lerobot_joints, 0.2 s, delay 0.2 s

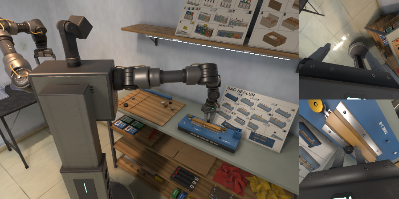R joints 52 103 -88 84 -56 11 -125, 194 -754 83, 0 0 -100, -34 94 0, 31. L joints 136 37 -134 93 -75 34 136, 534 380 358, 0 0 -100, 0 -100 0, 110. Torso joints 807. Base. Camera -819 -331 864, 86 -2 -52, -3 -100 -1
{"right_j1.pos": 52.4, "right_j2.pos": 103.3, "right_j3.pos": -87.6, "right_j4.pos": 84.5, "right_j5.pos": -56.2, "right_j6.pos": 11.3, "right_j7.pos": -125.1, "right_grip.pos": 29, "left_j1.pos": 135.8, "left_j2.pos": 37.3, "left_j3.pos": -134.4, "left_j4.pos": 93.1, "left_j5.pos": -75.4, "left_j6.pos": 34.0, "left_j7.pos": 136.1, "left_grip.pos": 100, "t1.pos": 806.8, "forward.pos": 0.0, "left.pos": 0.0, "turn_left.pos": 0.0}

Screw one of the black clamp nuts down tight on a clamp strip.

{"right_j1.pos": 52.6, "right_j2.pos": 103.4, "right_j3.pos": -87.7, "right_j4.pos": 84.7, "right_j5.pos": -56.2, "right_j6.pos": 11.0, "right_j7.pos": -123.0, "right_grip.pos": 11, "left_j1.pos": 135.8, "left_j2.pos": 37.4, "left_j3.pos": -134.5, "left_j4.pos": 93.1, "left_j5.pos": -75.4, "left_j6.pos": 34.0, "left_j7.pos": 136.1, "left_grip.pos": 100, "t1.pos": 806.8, "forward.pos": 0.0, "left.pos": 0.0, "turn_left.pos": 0.0}
